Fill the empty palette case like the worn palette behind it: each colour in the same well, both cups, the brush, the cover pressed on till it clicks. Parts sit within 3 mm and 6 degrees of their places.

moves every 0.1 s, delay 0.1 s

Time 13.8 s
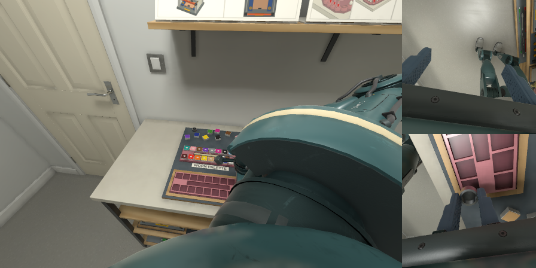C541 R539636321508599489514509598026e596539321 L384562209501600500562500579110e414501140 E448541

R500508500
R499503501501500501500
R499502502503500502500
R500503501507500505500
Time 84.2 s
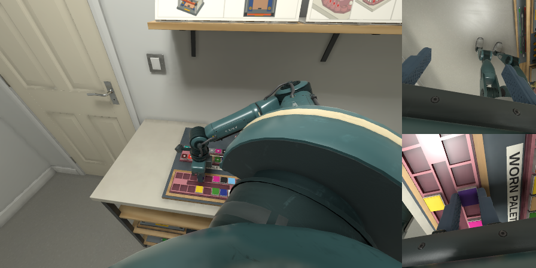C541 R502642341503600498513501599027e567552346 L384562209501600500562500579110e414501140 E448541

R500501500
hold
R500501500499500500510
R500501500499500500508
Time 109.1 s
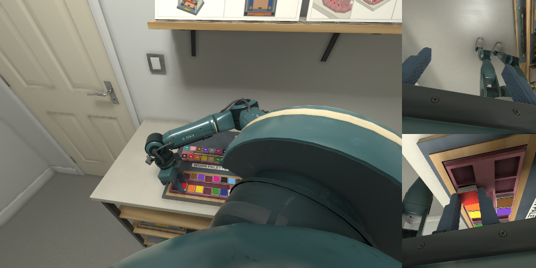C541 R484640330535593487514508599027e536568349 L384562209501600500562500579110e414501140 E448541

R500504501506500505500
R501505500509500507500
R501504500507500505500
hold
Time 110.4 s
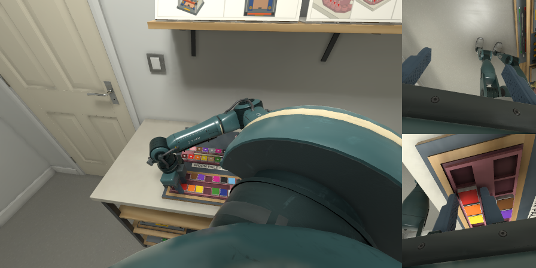C541 R484640330527596497513500599035e539568349 L384562209501600500562500579110e414501140 E448541

R513489514500498502500
R523494525500497503500
R531498534499496504500
R535500539499495504500
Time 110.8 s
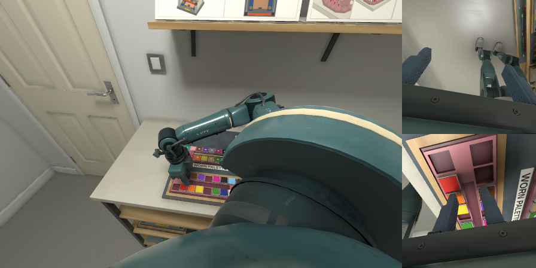C541 R491636337524597497510500599035e547563350 L384562209501600500562500579110e414501140 E448541

R537500541500495504500
R537500541500495504500
R537500541500495504500
R537500540500495504500
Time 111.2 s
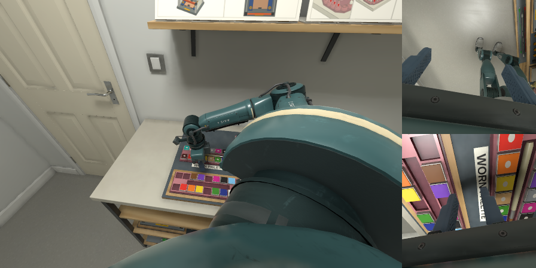C541 R507636354519598498503502600035e563554347 L384562209501600500562499579110e414501140 E448541

R537501540500495504500
R537500541500495504500
R537500541500495504500
R537500540500494504500
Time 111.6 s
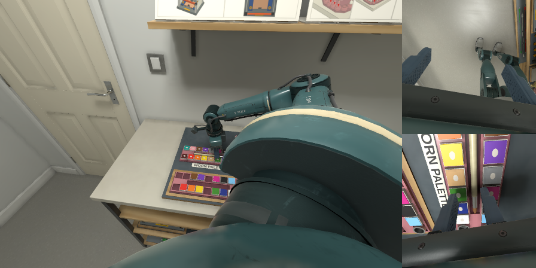C541 R522636371513599498496502600035e573547343 L384562209501600500562499579110e414501140 E448541

R536500540500494505500
R537500541501495505500
R537500541501495504500
R535500539501495503500
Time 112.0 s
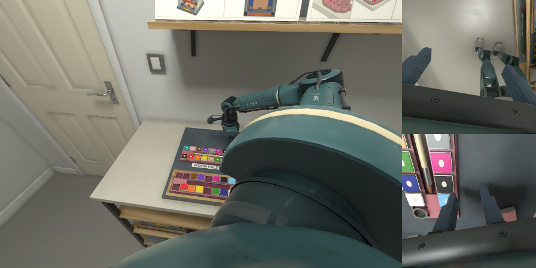C541 R538636388507600499488502599035e577543341 L384562209501600500562499579110e414501140 E448541

R531500535501494504500
R527501529501495504500
R521501522501496503500
R513501514500497502500
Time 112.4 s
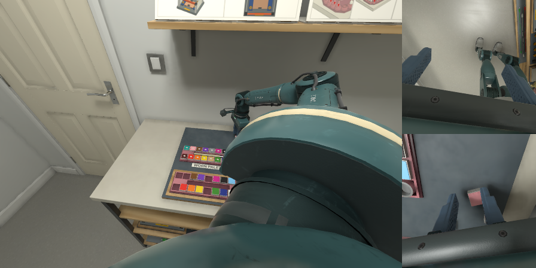C541 R551636401501600500481500598035e576545341 L384562209501600500562500579110e414501140 E448541

R505500506
hold
R500500500
hold
hold
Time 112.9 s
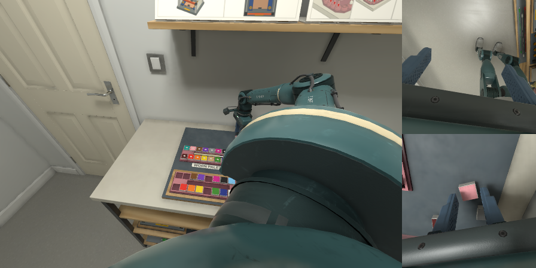C541 R553636404500600500479500598035e575546342 L384562209501600500562500579110e414501140 E448541

hold
hold
R500500499
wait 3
R502507500
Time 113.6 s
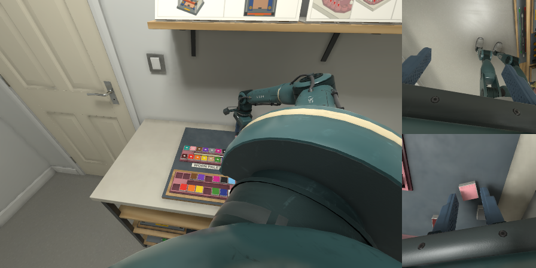C541 R553636404500600500479500598035e575546342 L384562209501600500562500579110e414501140 E448541

R503513499501499500500
R502515499
R501512500
R500507501
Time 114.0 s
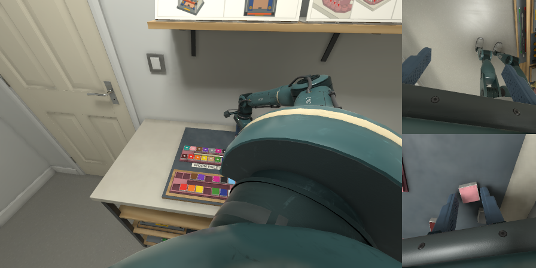C541 R554641404500600500478500598035e574547342 L384562208501600500562500579110e414501140 E448541

R500503500
hold
R500500500500500499465
hold
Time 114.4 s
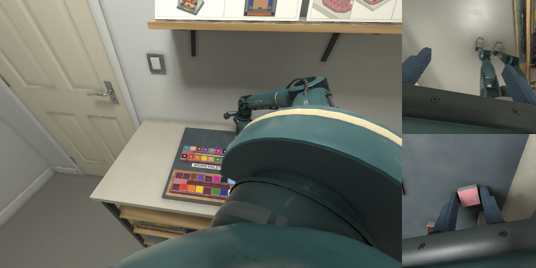C541 R554643404500600500478500598035e573549343 L384562209501600500562500579110e414501140 E448541

hold
hold
R500499499
R499491499
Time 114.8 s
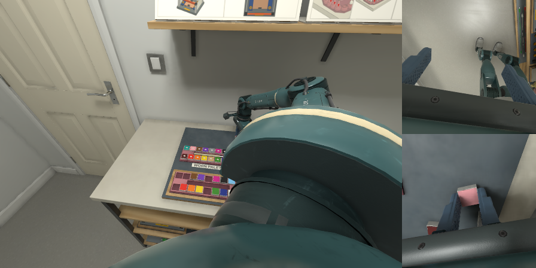C541 R554642404501600500478500598027e573549343 L384562209501600500562500579110e414501140 E448541

R498483498
R491481492499502500500
R481485483498503500500
R471491473498504499500
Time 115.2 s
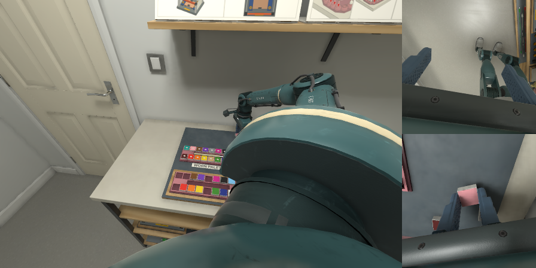C541 R552637402501600500479500598027e575545342 L384562209501600500562500579110e414501140 E448541

R463497466498505499500
R459499463498506499500
R459500462498506499500
R458500462498506498500
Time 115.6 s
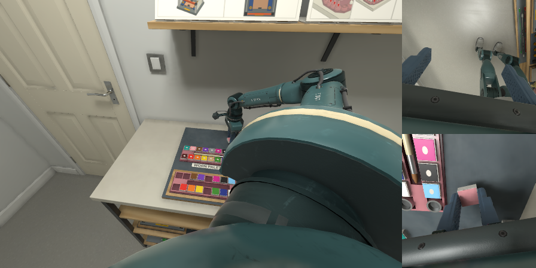C541 R538635389502600498486502599027e577543340 L384562209501600500562500579110e414501140 E448541

R458500462498506498500
R458500462497506499500
R459500462497506499500e486510509
R459500462498506498500e482510510
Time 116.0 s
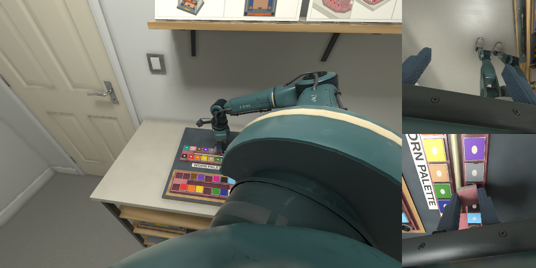C541 R521635374504600495494505600027e575545342 L384562209501600500562500579110e414501140 E448541

R459500463498506498500
R459501462498506498500
R460500463498506498500
R462499465498506498500
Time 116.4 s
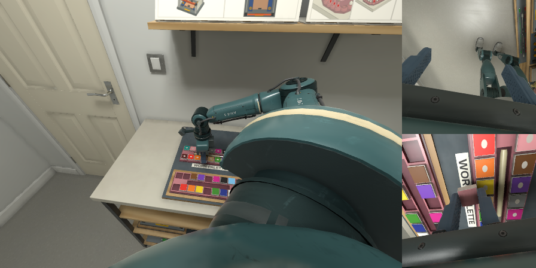C541 R503635358506599492503507600027e566551346 L384562209501600500562500579110e414501140 E448541

R466500469498506499500
R474502476499505499500
R482505483499504499500
R490504491
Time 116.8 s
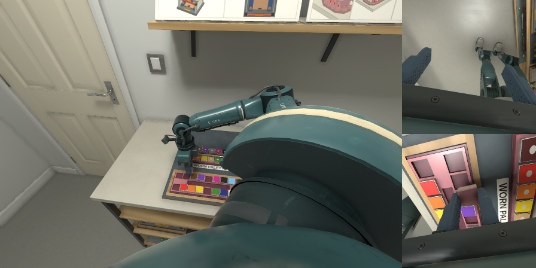C541 R489636345508599490512509599027e556558349 L384562209501600500562500579110e414501140 E448541

hold
hold
hold
hold
R501506500500500499500
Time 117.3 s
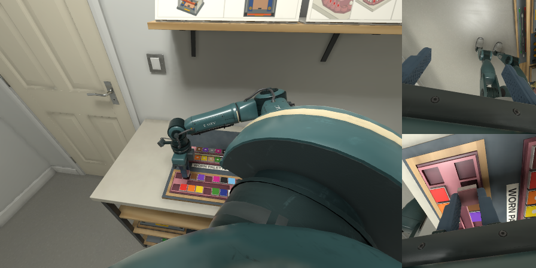C541 R487637343508599489514510599027e553559349 L384562209501600500562500579110e414501140 E448541

R502511500
R502510500
R500506500501500500500
R498504501502500501500
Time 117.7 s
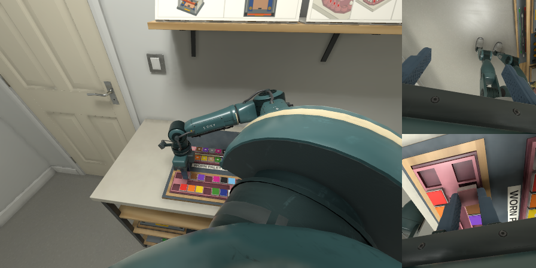C541 R487640343509599489514510599027e553560349 L384562208501600500562500579110e414501140 E448541

R498503502503500502500
R500504501506500505500
R502505500509500507500
R501504500507500506500
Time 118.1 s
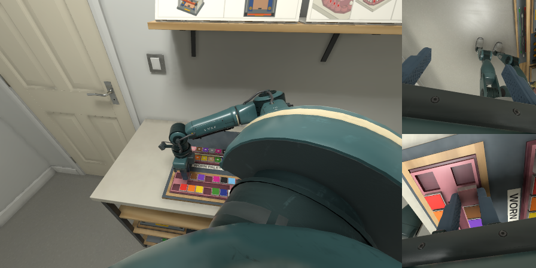C541 R487641343506600494513505599027e554561349 L384562209501600500562500579110e414501140 E448541

hold
hold
R501501500500500499510
R501501500500500499508
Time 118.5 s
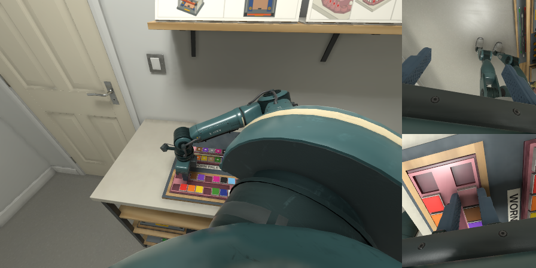C541 R487642343500600500513500599027e556560348 L384562209501600500562500579110e414501140 E448541

hold
hold
R499498500
R500492500
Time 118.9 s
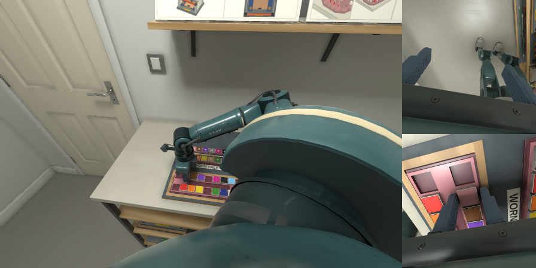C541 R487642343501600500513500599035e556560348 L384562209501600500562500579110e414501140 E448541

R503486501
R513486507
R524489513
R537494520
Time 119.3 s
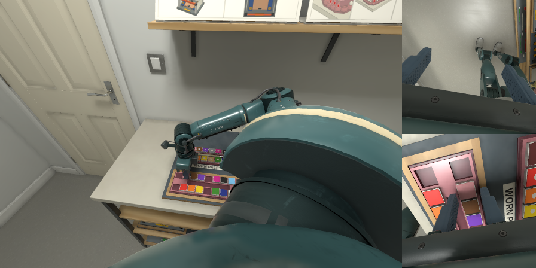C541 R489638344501600500513500599035e559557348 L384562209501600500562500579110e414501140 E448541

R546498526500500501500
R551500528
R552501528
R551501528
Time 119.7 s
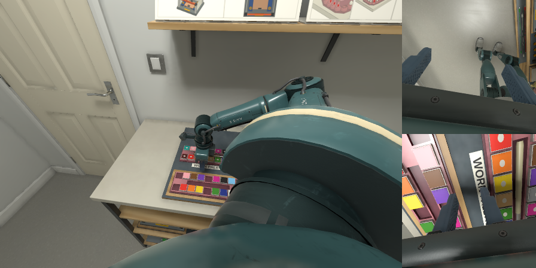C541 R507636354500600500513500599035e572548343 L384562209501600500562500579110e414501140 E448541

R552500528500499500500
R551500528
R552500528e517486486
R551500528
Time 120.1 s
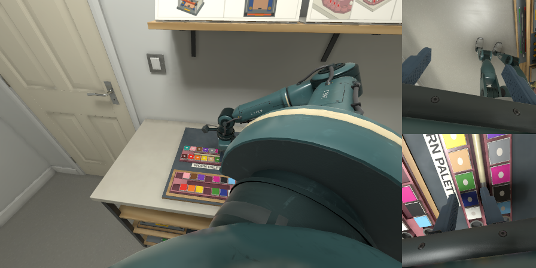C541 R529636365500600500512500599035e582538337 L384562209501600500562500579110e414501140 E448541

R551500529501500500500
R552501528
R551500528501499500500
R547500526
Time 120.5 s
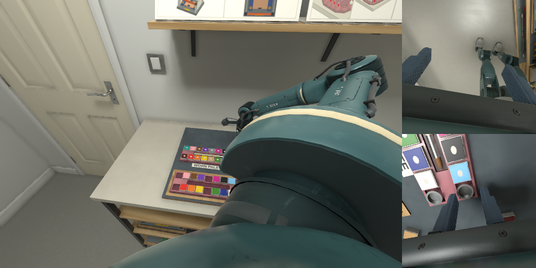C541 R550636377500600500512500599035e586534332 L384562209501600500562499579110e414501140 E448541

R542500523
R533501517
R523501512
R512501507
